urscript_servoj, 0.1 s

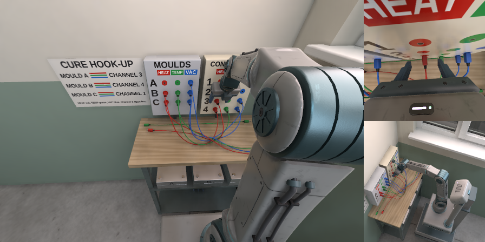R joints -13 3 -24 105 9 44 -15, 565 -66 182, 49 0 -87, 0 -100 0, 70. Torso joints 319. Base. Camera 8 145 539, 76 -4 -65, -6 -100 0
servoj([-0.2271, 0.0542, -0.4112, 1.8264, 0.1603, 0.7692, -0.2676])
rq_move(94)
set_torso([0.319])
set_base([0.000, 0.000, 0.0000])

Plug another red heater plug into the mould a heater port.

servoj([-0.2563, -0.0233, -0.3832, 1.7909, 0.0951, 0.9339, -0.2217])
set_base([0.000, 0.000, 0.0002])
